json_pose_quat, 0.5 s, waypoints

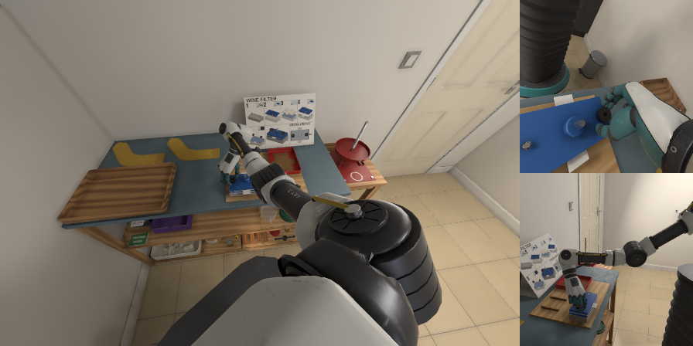R 519 -286 892, 0 0 -100, -19 98 0, 37, tips 14 21 124, 24 73 126, 7 73 125, -10 41 65, -21 39 60. Base. Head -41 50. Camera 51 -55 1539, 49 -42 -77, -65 -76 0
{"arm": {"position": [0.519, -0.286, 0.892], "rotation": [0.000, 0.093, -0.996, 0.000], "gripper": 0.037, "thumb": [0.014, 0.021, 0.124], "index": [0.024, 0.073, 0.126], "middle": [0.007, 0.073, 0.125], "ring": [-0.010, 0.041, 0.065], "little": [-0.021, 0.039, 0.060]}, "base": [0.000, 0.000, 0.000], "head": [-0.711, 0.868]}

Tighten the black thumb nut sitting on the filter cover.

{"arm": {"position": [0.520, -0.286, 0.892], "rotation": [0.001, 0.092, -0.996, 0.000], "gripper": 0.010, "thumb": [0.017, 0.044, 0.119], "index": [0.023, 0.059, 0.123], "middle": [0.006, 0.061, 0.122], "ring": [-0.010, 0.041, 0.063], "little": [-0.021, 0.039, 0.057]}}
